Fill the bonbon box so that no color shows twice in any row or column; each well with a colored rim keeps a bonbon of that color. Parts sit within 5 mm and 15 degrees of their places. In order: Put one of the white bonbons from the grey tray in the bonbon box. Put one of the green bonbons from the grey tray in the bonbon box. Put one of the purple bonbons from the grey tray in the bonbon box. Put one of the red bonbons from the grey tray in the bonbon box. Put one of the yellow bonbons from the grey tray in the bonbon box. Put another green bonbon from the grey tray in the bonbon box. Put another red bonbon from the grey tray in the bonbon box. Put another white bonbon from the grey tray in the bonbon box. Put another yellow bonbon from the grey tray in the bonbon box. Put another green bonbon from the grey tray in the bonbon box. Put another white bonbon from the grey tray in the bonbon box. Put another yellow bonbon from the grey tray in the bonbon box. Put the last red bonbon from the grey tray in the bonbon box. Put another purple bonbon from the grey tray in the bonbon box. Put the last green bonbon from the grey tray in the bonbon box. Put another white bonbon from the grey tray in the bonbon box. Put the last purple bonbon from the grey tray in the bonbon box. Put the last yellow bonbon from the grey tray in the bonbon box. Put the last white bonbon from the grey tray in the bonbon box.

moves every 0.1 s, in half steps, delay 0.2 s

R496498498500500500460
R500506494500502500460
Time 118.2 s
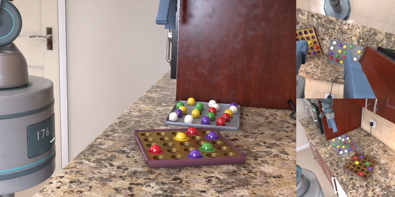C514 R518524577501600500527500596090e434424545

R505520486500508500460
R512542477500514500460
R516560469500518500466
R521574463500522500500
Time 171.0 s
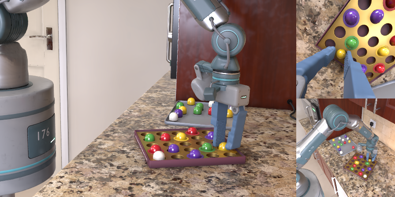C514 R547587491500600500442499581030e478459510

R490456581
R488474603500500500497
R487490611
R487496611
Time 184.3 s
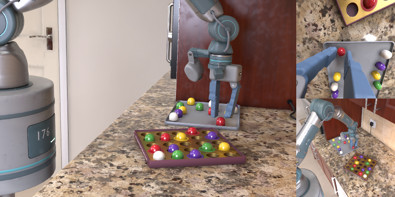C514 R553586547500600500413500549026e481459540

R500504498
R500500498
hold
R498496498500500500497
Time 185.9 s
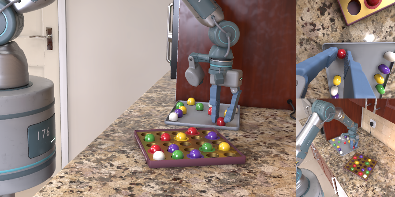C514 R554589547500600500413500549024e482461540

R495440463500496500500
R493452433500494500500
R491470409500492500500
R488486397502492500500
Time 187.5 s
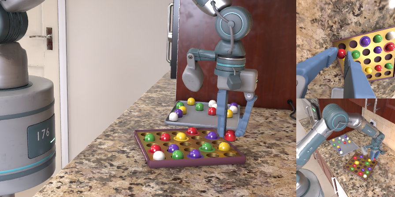C514 R547579480500600501406500534024e475456506

R498502502
hold
hold
hold
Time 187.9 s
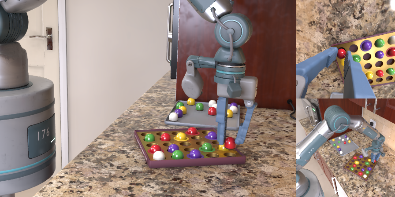C514 R547582479500600500406500533024e476458504

hold
R500498504
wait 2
R498498502
hold
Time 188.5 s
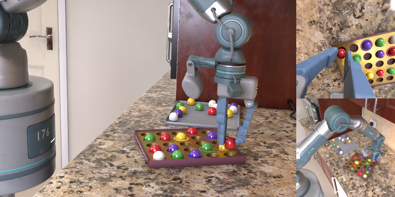C514 R547583479500600500406500533024e476458505

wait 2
R500508502
R502518504
R500524502
R498520502
R498514500
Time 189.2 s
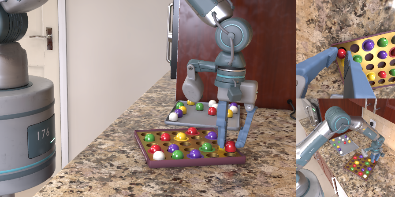C514 R548585480500600500406500533024e477460505

R498506502500500500506
hold
hold
hold
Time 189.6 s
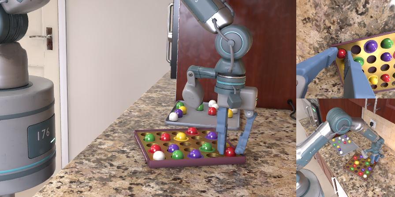C514 R548588480500600500406500533028e479462504

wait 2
R498480500
R500462504
R500446524
R500446550
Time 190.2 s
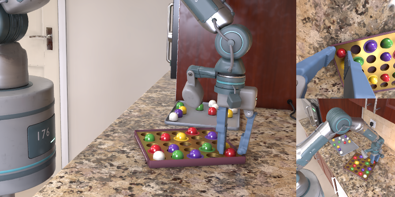C514 R548587480500600500406500533030e478461504

R502456578
R502474598500500500497
R504488609
R504494611
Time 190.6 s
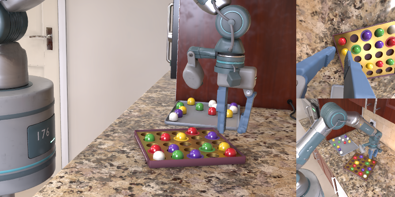C514 R548577489500600500406500533030e475455510

R504496611
R504498609
R504498607
R504498607
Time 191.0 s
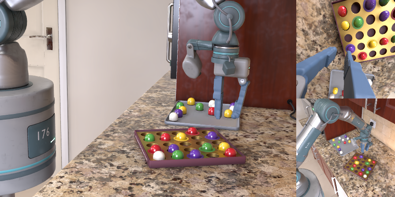C514 R550576513500600500406500533027e475452523

R504498609
R504498609
R504498607
R504496607
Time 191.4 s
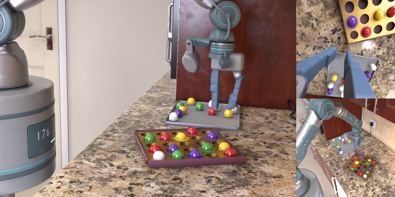C514 R551576536500600500406500533027e476452534

R504496607
R504498607
R504502605500500500500
R504504601
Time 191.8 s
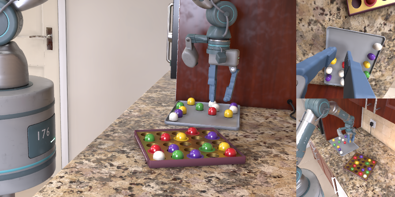C514 R553576559500600500406500533027e477455546

R503510589
R501518570
R499524544
R498524520
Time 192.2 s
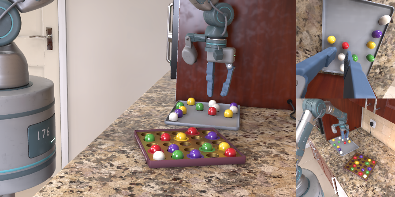C514 R555578583500600499406500533027e479462559

R498516504
hold
hold
hold
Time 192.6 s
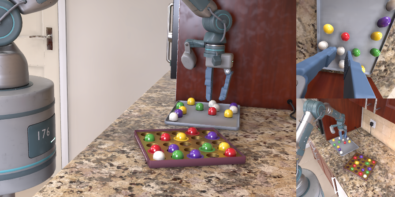C514 R555583587500600500406500533027e480465561

hold
hold
R498496496
R496496496
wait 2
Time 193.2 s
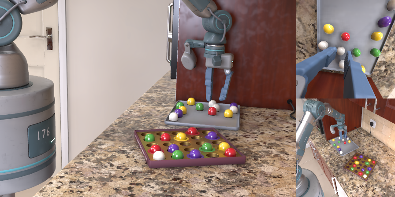C514 R555583587500600500406500533027e480465561

hold
R500510500
R502522500
R502526500
R500522500
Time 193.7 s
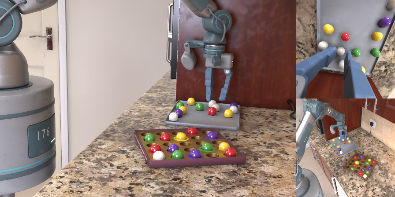C514 R555583587500600500406500533027e480465561

R498514498
R500506498
R500500498
hold
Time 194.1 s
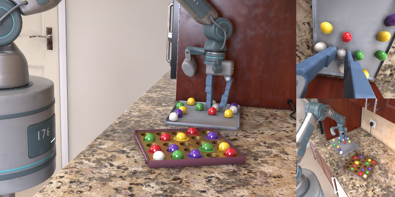C514 R556589587500600500406500533027e482469562

R496498498500500500497
hold
hold
hold
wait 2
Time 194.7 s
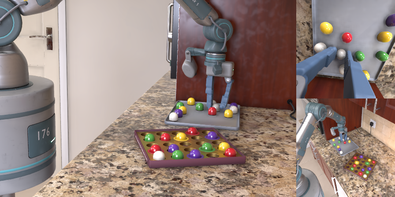C514 R556589587500600500406500533027e482469562

hold
hold
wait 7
R498478500
R496460496
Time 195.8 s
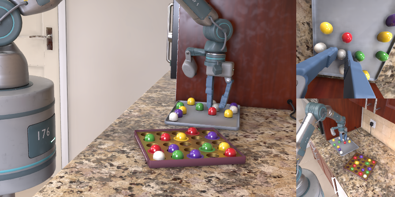C514 R556589587500600500406500533024e482469562

R491442481500502498500
R485440461500504500500
R479452432500506500500
R473472408500508500500
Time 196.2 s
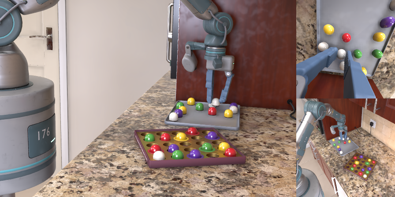C514 R555583586500600500406500534024e480464560

R468486395500508500500
R466492395500508502500
R466496395500508502500
R466496395500508500500
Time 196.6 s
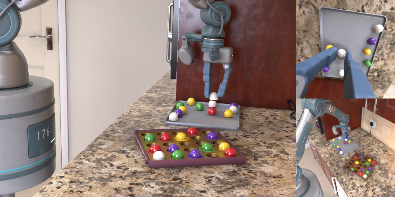C514 R550576568501600500408500538024e475454551

R466496395500506500500
R466496395498506500500
R468498395498508500500
R468498395498508500500
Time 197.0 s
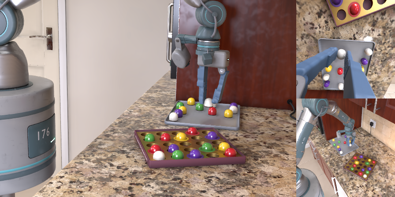C514 R543576546500600501410500543024e472448539

R466498395500508502500
R466496395500508502500
R466496395498508500500
R468498397498506500500
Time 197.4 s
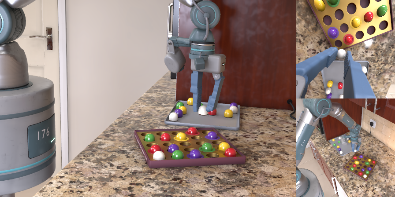C514 R536576524500600501413500548024e468444528

R468502399498506500500
R469504401498508500500
R473512414498508500500
R477520430
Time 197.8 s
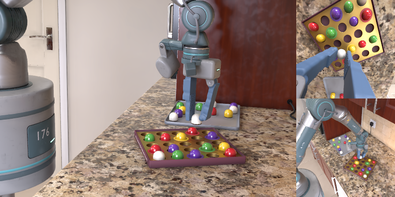C514 R530576502500600501415500553024e465443517

R485526457500502500500
R493526481500502500500
R496514498
R498504502
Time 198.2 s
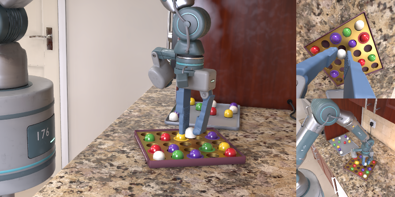C514 R525581486500600501417500556024e466446507

R498498502498500500500
hold
hold
hold
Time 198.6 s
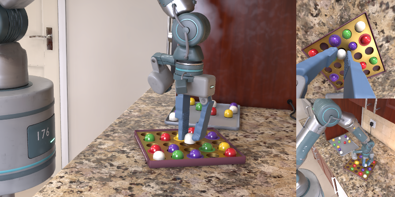C514 R525583486500600500418500557024e466446507

hold
hold
R500498504
hold
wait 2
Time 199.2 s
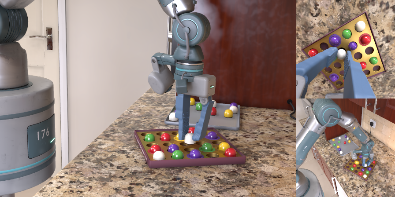C514 R525583486500600500418500557024e466446508

R498508502
R500518504
R502522504
R500520502
R498514500
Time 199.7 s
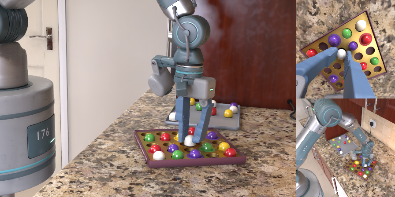C514 R525585487500600500418500557024e467447507

R498506500500500500505
hold
hold
hold
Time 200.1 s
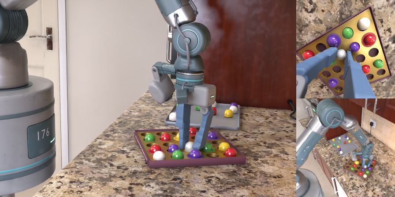C514 R525589487500600500418500557026e469449507

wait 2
R498478500
R498458506
R498444530
R498446558
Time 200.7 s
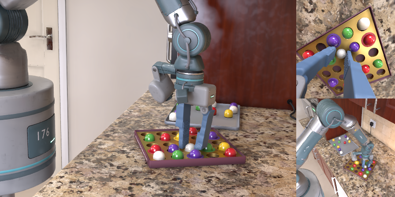C514 R525587487500600500418500557029e469449507

R499460586
R498476606500500500497
R497488614
R499494614
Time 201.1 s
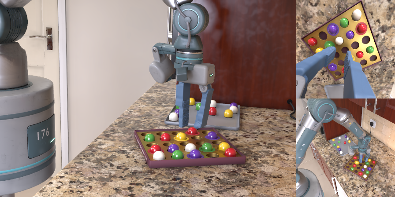C514 R526577497500600500418500557029e463442515

R499498614
R499498616
R497498616
R497498614
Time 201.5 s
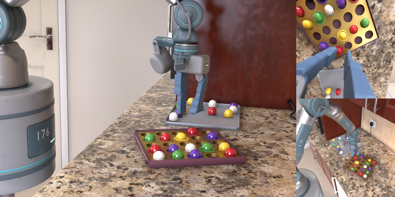C514 R526576525500600500418500557026e463440530

R497498612
R499500612
R499502612
R500504610
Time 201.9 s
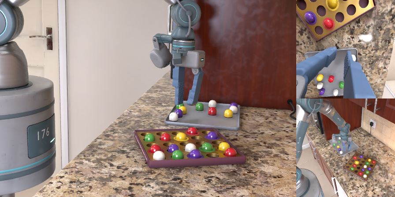C514 R526576547500600500418500557026e463440540

R498510598
R498518580
R498524548
R498526522
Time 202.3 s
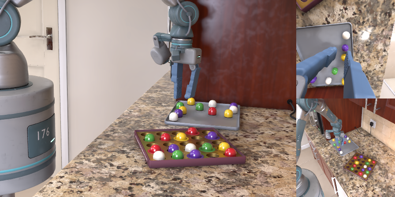C514 R527578572500600500418500557026e465444554

R498518506
hold
R496496498500500500500
R496496498
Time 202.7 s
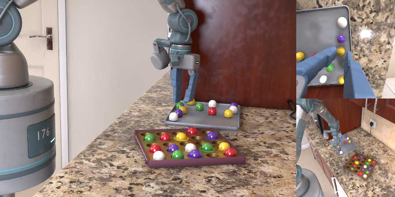C514 R527583577500600500418500557026e467447556

hold
hold
hold
R498496496
hold
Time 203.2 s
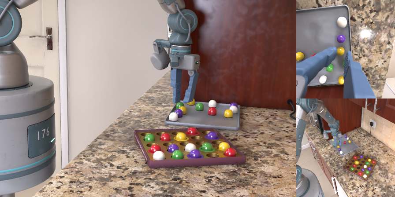C514 R527583577500600500418500557026e467447556

hold
R496498498
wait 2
R502508500
R504520502
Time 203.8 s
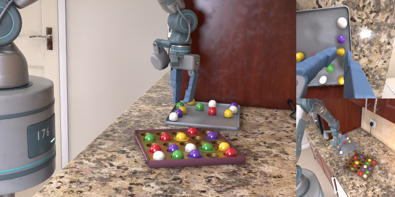C514 R527583577500600500418500557026e467447556

R502526502
R500524500
R500514498
R500506496
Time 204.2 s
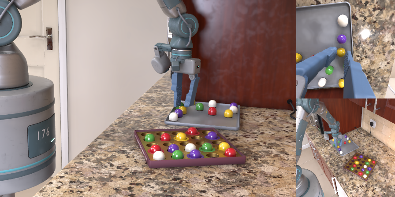C514 R527587577499600500418499557026e469449557

R498500498
hold
R498498500500500500497
hold
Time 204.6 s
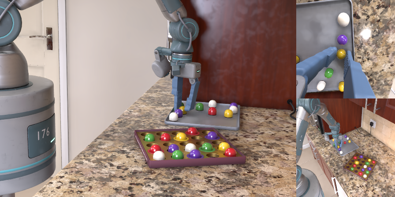C514 R528589577500600500418500557026e470451557

hold
hold
hold
hold
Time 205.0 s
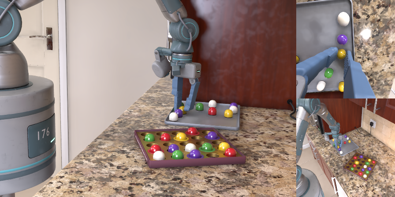C514 R528589577499600500418500557024e470451557

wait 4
R498478498
R498458494
R500442476
R502440454
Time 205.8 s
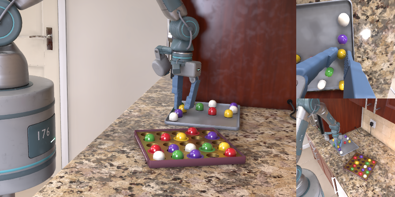C514 R528587577500600500418500557023e470450557

R506454422
R508474398
R509490386
R509494386
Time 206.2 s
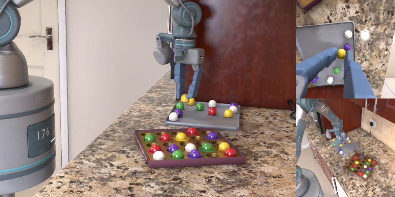C514 R529576565500600500418500557023e465444550

R509496388
R509498388
R511498386
R511498386
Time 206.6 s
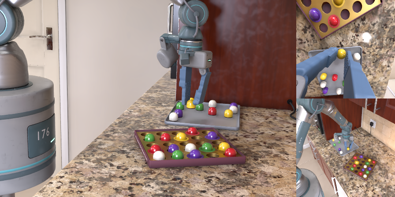C514 R531576541499600501418499557023e465442538

R509498386
R509498386
R511498386
R511498388
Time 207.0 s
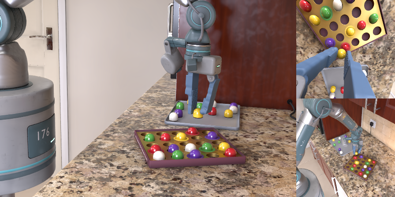C514 R534576517500600501418499557023e467443526

R511500388500500498500
R510504390
R507510404
R506518422
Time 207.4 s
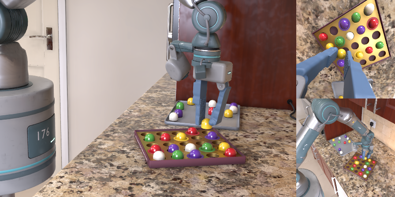C514 R536576493500600501418499557023e468446513

R504524452
R502528478
R500516496
R498504502498500500500
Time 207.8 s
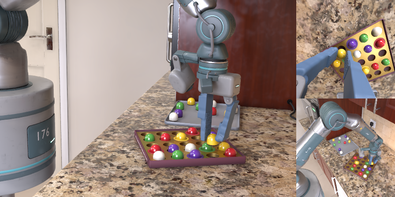C514 R537582478500600501417499557023e471453503

hold
hold
hold
hold
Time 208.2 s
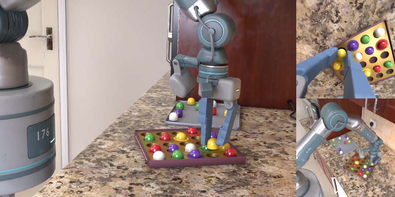C514 R537583478500600500417500557023e472453503

R498498504
R500498504
R500498504
hold
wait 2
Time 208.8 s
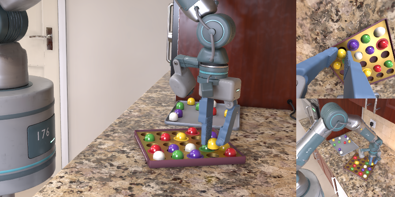C514 R537583478500600500417500556023e472453504

R498508502
R500518502
R500524502
R500520500
R498514500
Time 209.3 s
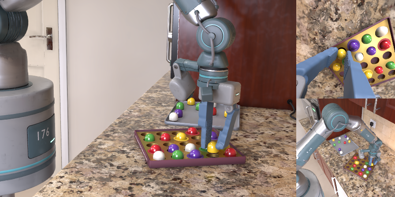C514 R538586478500600500417500557023e473455503

R498506502500500500506
hold
R498498502
hold
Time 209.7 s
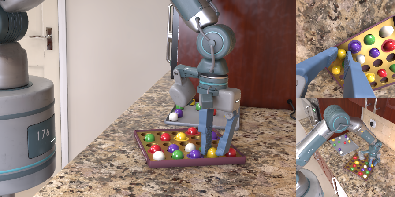C514 R538589478500600500417499556026e474457503

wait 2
R498478500
R498460506
R498446526500498498500
R498446554500494500500
